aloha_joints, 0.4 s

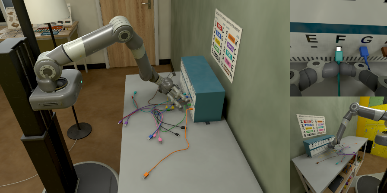R joints -11 65 22 97 62 -57 66, 756 228 55, 80 -10 -60, -8 -100 5, 0, tips 0 -11 158, 30 110 167, 0 9 162, -30 109 168. Torso joints 889. Base. Camera 509 -1015 893, 0 83 -55, 100 -4 -5
[-0.188, 1.133, 0.379, 1.691, 1.074, -1.001, 1.156, 0.00, 0.000, -0.011, 0.158, 0.030, 0.110, 0.167, 0.000, 0.009, 0.162, -0.030, 0.109, 0.168, 0.889, 0.000, 0.000, 0.000]

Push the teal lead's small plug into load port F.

[-0.184, 1.195, 0.363, 1.732, 0.897, -1.270, 1.429, 0.00, 0.000, -0.008, 0.157, 0.030, 0.111, 0.167, 0.000, 0.004, 0.159, -0.030, 0.110, 0.168, 0.890, 0.000, 0.000, 0.000]
